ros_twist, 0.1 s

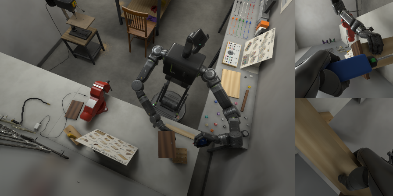R 596 200 192, 85 52 10, -49 84 -21, 8, tips 15 39 124, 20 64 125, 4 61 125, -13 58 121, -27 59 109. L 547 343 389, 79 -31 -54, 34 94 -4, 4, tips 14 -35 122, 20 -62 123, 4 -47 122, -12 -55 120, -28 -57 109. Base. Camera 799 133 1380, -35 -21 -91, -50 87 -1

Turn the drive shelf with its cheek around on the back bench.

right_twist: {linear: {x: -0.004, y: 0.007, z: 0.099}, angular: {x: -0.03, y: -0.04, z: 0.00}}
right_gripper: {position: 0.000}
right_thumb: {thumb_x: 0.000, thumb_y: 0.000, thumb_z: 0.000}
right_index: {index_x: 0.000, index_y: 0.000, index_z: 0.000}
right_middle: {middle_x: 0.000, middle_y: 0.000, middle_z: 0.000}
right_ring: {ring_x: 0.000, ring_y: 0.000, ring_z: 0.000}
right_little: {little_x: 0.000, little_y: 0.000, little_z: 0.000}
left_twist: {linear: {x: 0.000, y: 0.000, z: 0.000}, angular: {x: 0.00, y: 0.00, z: 0.00}}
left_gripper: {position: 0.000}
left_thumb: {thumb_x: 0.000, thumb_y: 0.000, thumb_z: 0.000}
left_index: {index_x: 0.000, index_y: 0.000, index_z: 0.000}
left_middle: {middle_x: 0.000, middle_y: 0.000, middle_z: 0.000}
left_ring: {ring_x: 0.000, ring_y: 0.000, ring_z: 0.000}
left_little: {little_x: 0.000, little_y: 0.000, little_z: 0.000}
cmd_vel: {linear: {x: 0.000, y: 0.000}, angular: {z: 0.00}}
